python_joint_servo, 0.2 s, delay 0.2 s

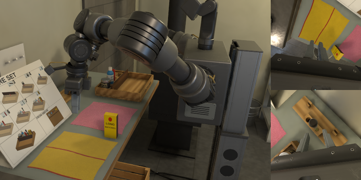R joints 111 33 -116 73 -43 27 -92, 710 -219 128, 32 48 -82, 83 -55 0, 41. L joints 150 47 -135 110 -80 31 -29, 462 410 223, 8 2 -100, 18 -98 -1, 14. Torso joints 671. Base. Camera 111 1134 638, 19 -90 -40, -98 -22 3
right.servo_j([1.929, 0.570, -2.030, 1.280, -0.747, 0.472, -1.612])
right.gripper.move(0.041)
left.servo_j([2.620, 0.827, -2.363, 1.914, -1.391, 0.549, -0.514])
left.gripper.move(0.014)
torso.move(0.671)
base.move(0.000, 0.000, 0.000)

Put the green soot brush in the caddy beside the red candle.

right.servo_j([1.848, 0.512, -2.027, 1.217, -0.700, 0.440, -1.612])
right.gripper.move(0.028)
